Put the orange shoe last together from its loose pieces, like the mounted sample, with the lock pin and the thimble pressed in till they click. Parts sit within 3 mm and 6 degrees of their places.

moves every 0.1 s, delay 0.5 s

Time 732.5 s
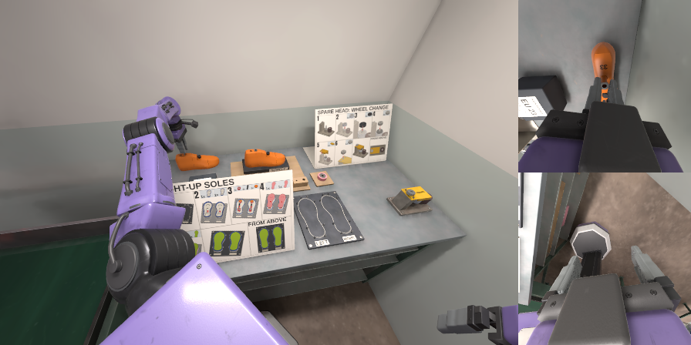C545 R595607249501600501576500435094e613549167 L407634421499600503502497600015e432562342 E541545

L497512499
hold
hold
hold
L497507500
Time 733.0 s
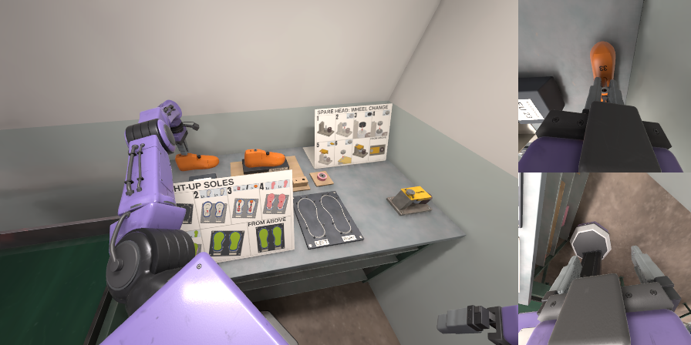C545 R595607249501600501576500435094e612549168 L407637421499600503502497600015e432564342 E541545

L497504500
L498497500
L498490500
L500483500
L502480499
L503483499
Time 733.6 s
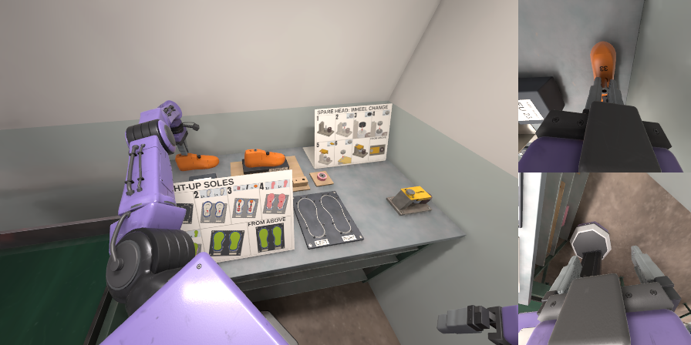C545 R595607249501600500576500435094e612549167 L407637421499600502502498600015e432564342 E541545

L502489499
L500495500
L500498500
L500498500
hold
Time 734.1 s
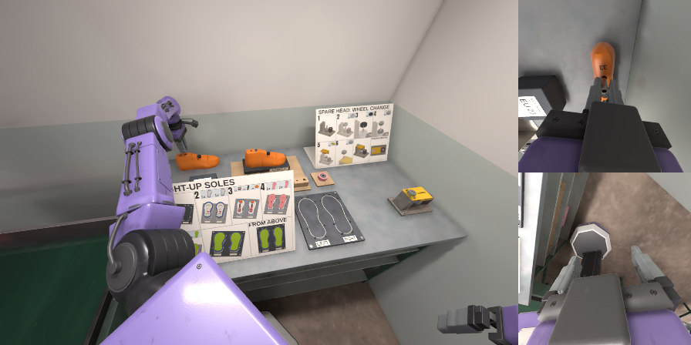C545 R595607249501600500576499435094e613548166 L407632420499600502502498600015e433560340 E542545

hold
hold
hold
L499503501500500497500
L500505500501500494500
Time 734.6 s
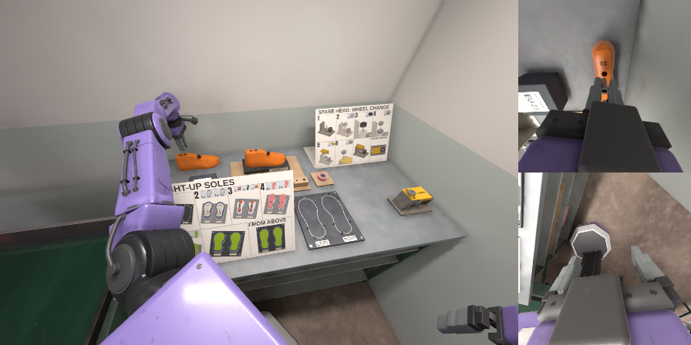C545 R595607249501600500576499435094e613549166 L408630420499600502502498600015e433559340 E541545

L499508500503500491500
L500510500504501489500
L500511501504501489500
L500510501503500490500
L499508501502500492500
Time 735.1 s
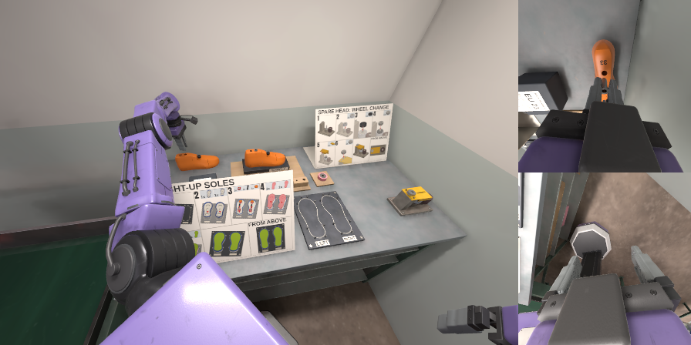C545 R595607249501600500576500435094e613549166 L407631420502600502502498600015e432560340 E541545

L499506500502500494500
L499505500
hold
L500502500
hold
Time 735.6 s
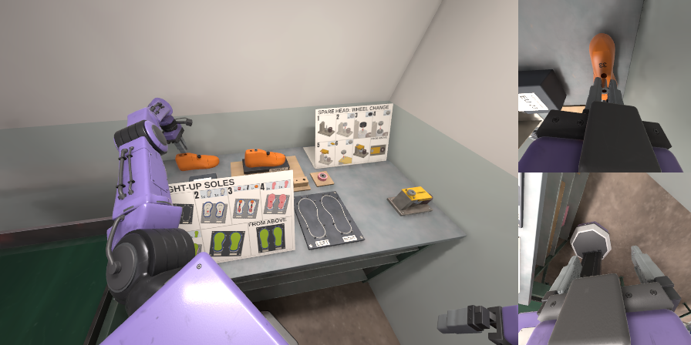C545 R595607249501600500576500435094e613549166 L408635420517598507502493600015e427565339 E541545

hold
hold
hold
hold
L500500499
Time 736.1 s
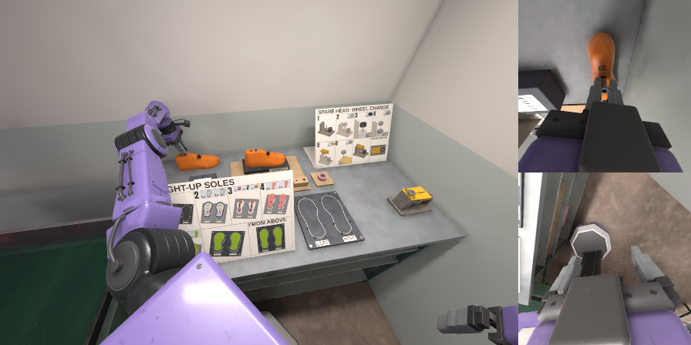C545 R595607249501600500576500435094e613549166 L407636420520598508502492600015e426567339 E541545

L499501499
L499502499
L499503500
L500503500
L500503500
L500503500
L500503499
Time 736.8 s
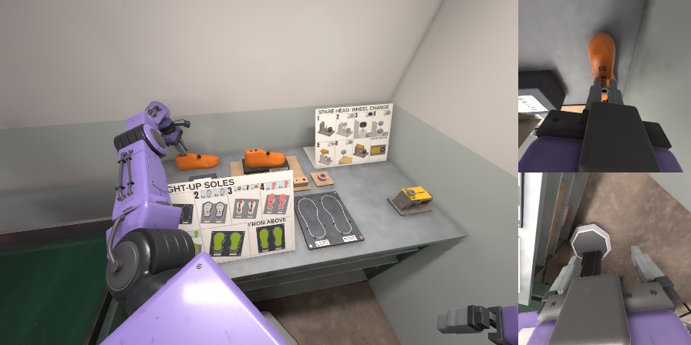C545 R595607249501600500576499435094e613549166 L407637420520598508502492600015e426567339 E541545

hold
L500502500
hold
hold
hold
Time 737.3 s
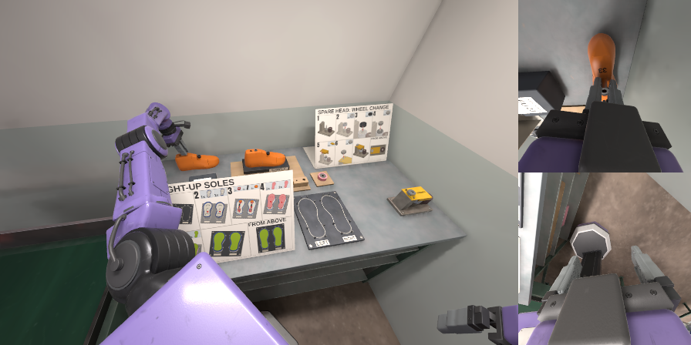C545 R595607249501600500576500435094e613549166 L407638420520598508502492600015e426568339 E541545

L499501500
hold
L499502500
hold
hold
L500502500500500500510
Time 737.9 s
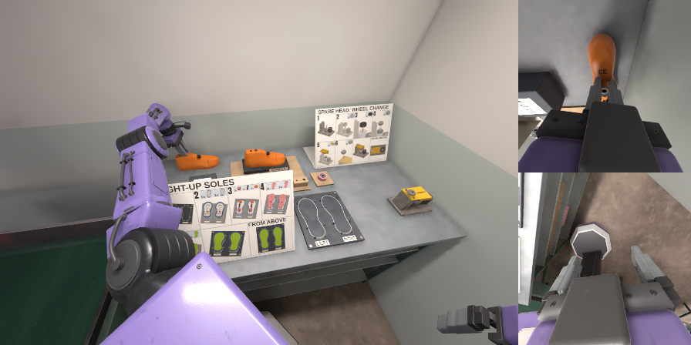C545 R595607249501600500576500435094e613549166 L407639420520598508502491600015e426568339 E541545

L500502500500500500507
hold
hold
hold
hold
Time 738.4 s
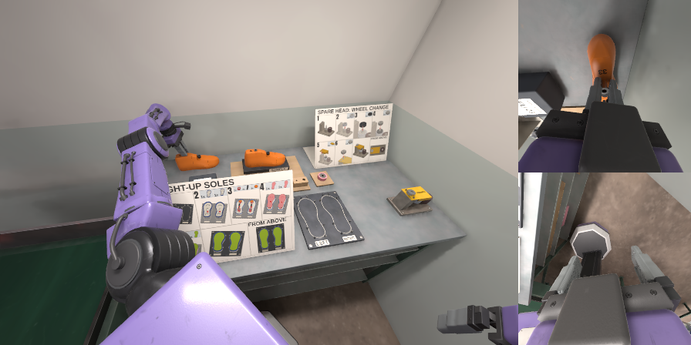C545 R595607249501600500576500435094e613549167 L407639420520598508502491600024e426569339 E541545

L499499499499500501500
L499496499498500504500
L499494499497500507500
L499493500496501510500
L500495500496501512500
L499498499496501512500
L500500499497500509500
L499500499498500506500
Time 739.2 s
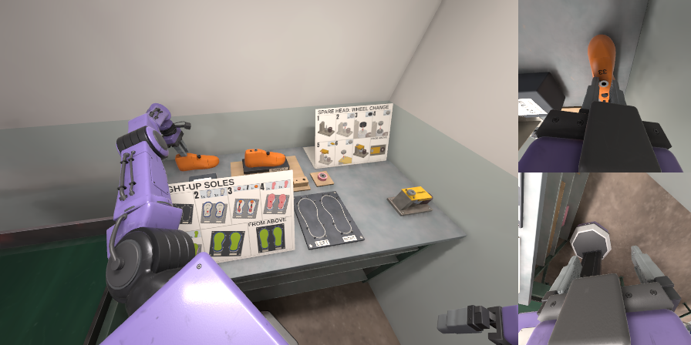C545 R595607248501600500576499435094e613549166 L407638420516599506502493600022e428567339 E541545

hold
L500500500499500501500
L500500500
L500500500500500500478
hold
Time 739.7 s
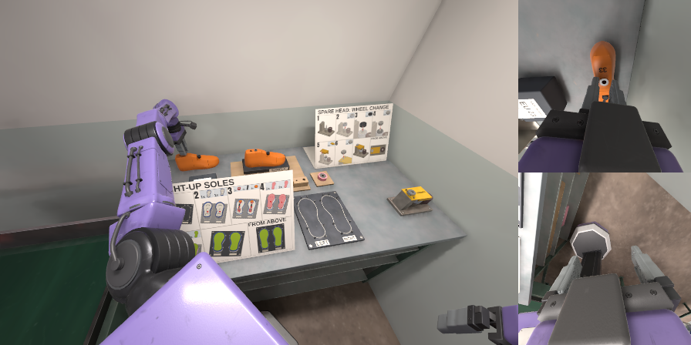C545 R595607249501600500576499435094e613549166 L406637420502600501504499600022e432565341 E541545

hold
hold
hold
L500503500
L500505500
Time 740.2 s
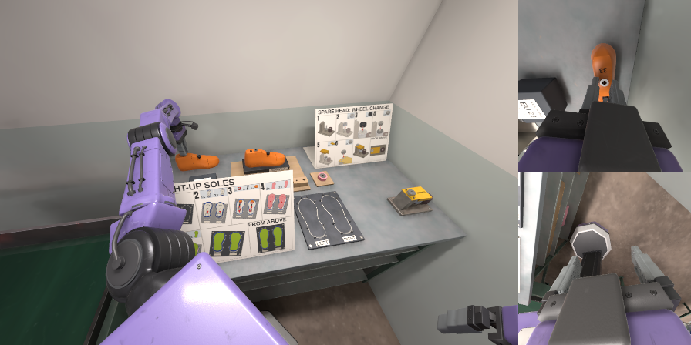C545 R595607248501600500576499435094e613549166 L406637420500600500504500600000e432565341 E541545

L500507500
L500507500
L500508500
L500510500
L500513500
L500515500
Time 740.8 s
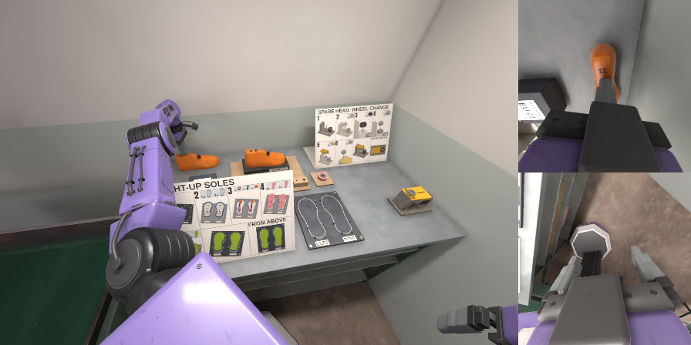C545 R595607249501600500576500435094e613549166 L406638420500600500504500600000e432566342 E541545

L499517500
L499518500
L499519500
hold
hold
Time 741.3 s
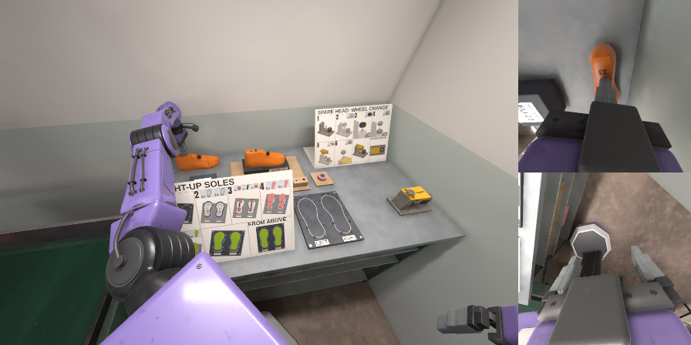C545 R595607249501600501576500435094e613549168 L406639421500600501504499600000e432568343 E541545

hold
L499512500
L499503500
L499488500
L500472500499500500540
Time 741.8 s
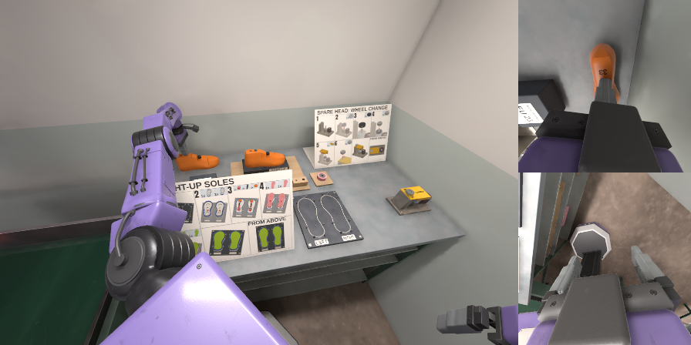C545 R595607249501600501576500435094e612549168 L406639422499600502504498600000e432569344 E541545

L500456500500500500540
L501452497500500500540
L500459497500500500540
L500470499499500500540
L499482501
L500490501
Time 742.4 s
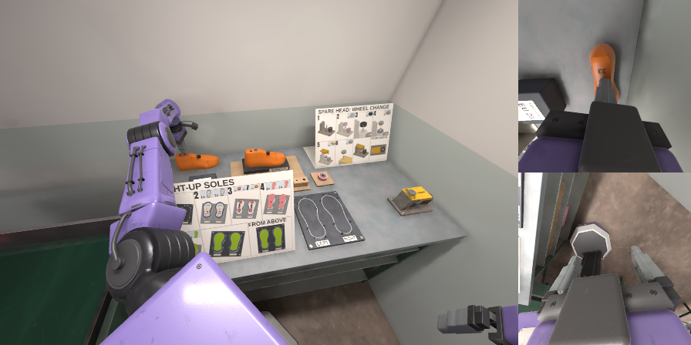C545 R596606248501600500576499435094e613548165 L407634419500600500504500600015e433562340 E542545

hold
L501497499
hold
hold
hold
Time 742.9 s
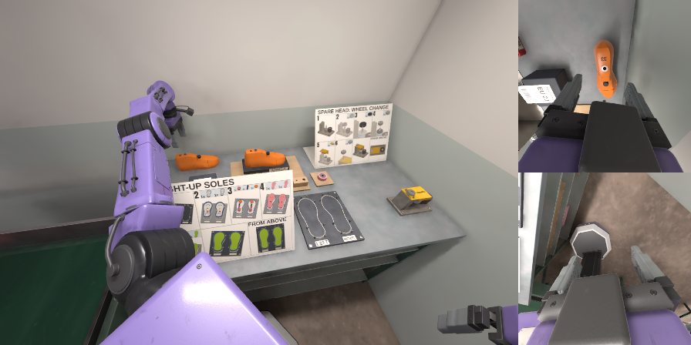C545 R595607248501600500576499435094e613549166 L406619420500600500504500600080e432559340 E541545

hold
hold
hold
hold
hold
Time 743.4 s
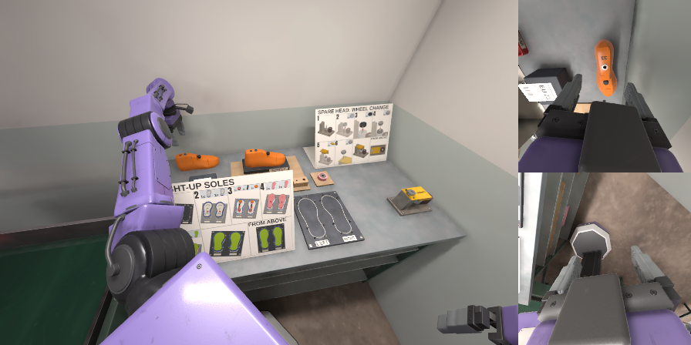C545 R595607249501600500576499435094e613549166 L406618420500600500504500600080e432559340 E541545

hold
hold
hold
hold
hold
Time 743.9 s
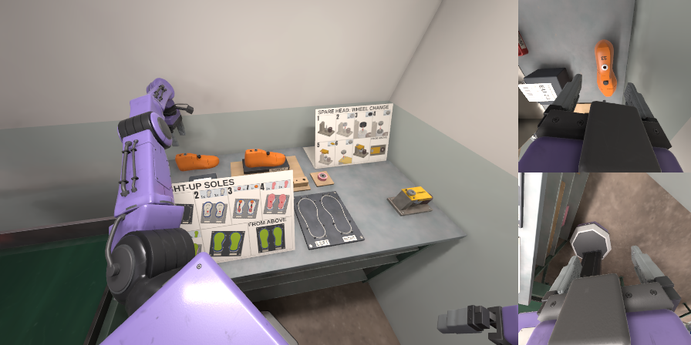C545 R595607249501600500576499435094e613549166 L406618420500600500504500600080e432559340 E541545

hold
hold
hold
hold
hold
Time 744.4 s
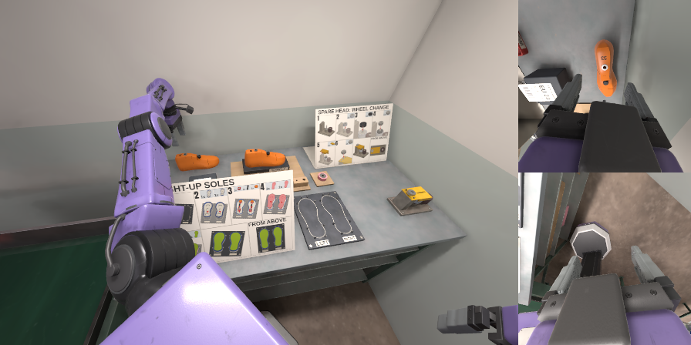C545 R595607249501600500576500435094e613549166 L406618420500600500504500600080e432559340 E541545

done
